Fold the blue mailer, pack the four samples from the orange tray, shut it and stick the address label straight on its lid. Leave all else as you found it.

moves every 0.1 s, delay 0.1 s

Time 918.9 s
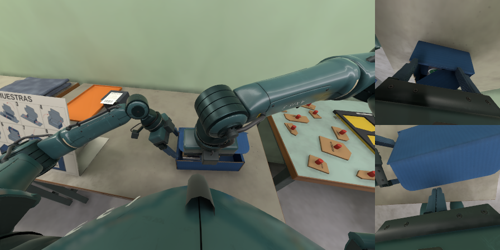C546 R510579296500598521600500498000e582518304 L487601325549587499502500600094e395570292 E504546

R511503486
hold
hold
hold
R500500501
R500502503501500500500
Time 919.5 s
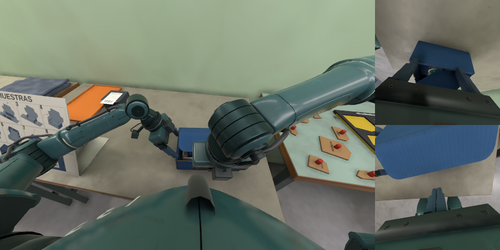C546 R514580290500598521600500498000e584518303 L487601325549587499502500600094e395570292 E504546

R498508512507501500500
R495514520513500500500
R494514522514500499500
R496509519512500499500
R498501517507500500500
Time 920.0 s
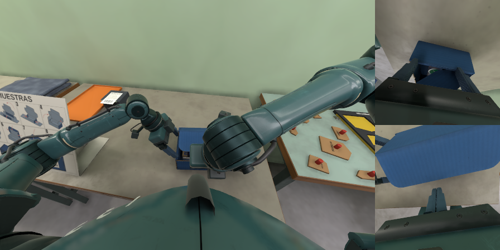C546 R512584296501594535600500498000e580519305 L487601325549587499502500600094e395570292 E504546

R500492516504500500500
R501481518503500500500
R501473520505500500500
R501470523505500500500e509481491
R501471525505500500500e508482491
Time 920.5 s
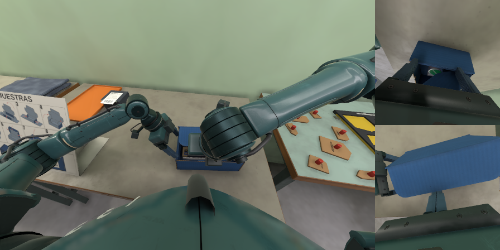C546 R512578305501590544600500497000e581515303 L487601325549587499502500600094e395570292 E504546

R501473528505500500500
R501475530506500500500
R501476531506500500500
R501477531506500500500
R501480533506500500500
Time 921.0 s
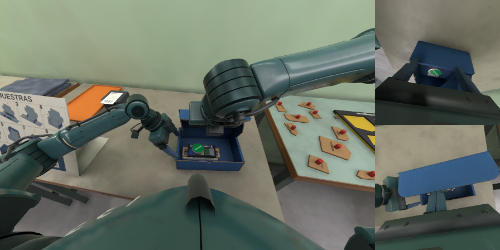C546 R512564318501585553600500497000e585509300 L487601325549587499502500600094e395570292 E504546

R502484535506500500500
R502486537506500500500
R502488537506500500500
R502493537506500500500e499500500
R502498538505500499500e498501501
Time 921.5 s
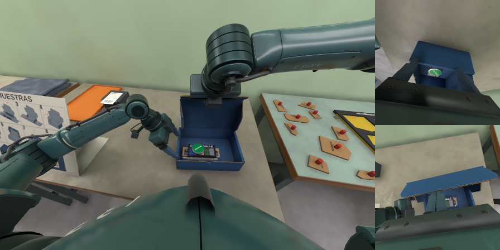C546 R513555336501579562600500497000e587508299 L487601325549587499502500600094e395570292 E504546

R501501539504500499500e496503503
R501503539503500500500
R502506538
R502509537
R501513535
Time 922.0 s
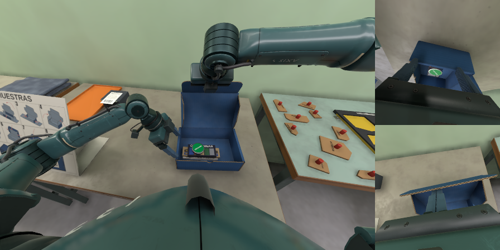C546 R513555355502575566600500497000e585510300 L487600325549587499502500600094e395570292 E504546

R501515535499500500500
R501517534498500500500
R502516531498500500500
R501512520
hold
